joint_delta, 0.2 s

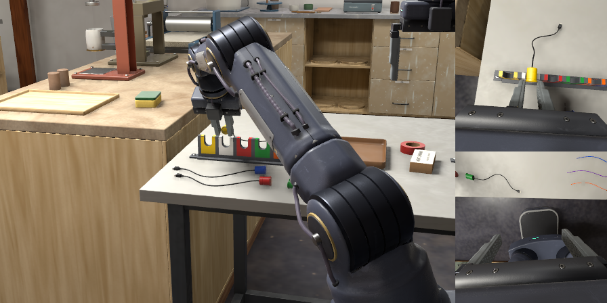R joints -58 32 -12 66 -7 97 47, 370 73 285, 0 0 -100, 0 -100 0, 110. L joints 28 45 7 48 -7 53 -34, 674 483 85, 50 -6 -86, -11 -99 0, 21. Torso joints 449. Camera -655 262 476, 94 15 -31, 15 -99 -1

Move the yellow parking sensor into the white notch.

L501501500504500494500479
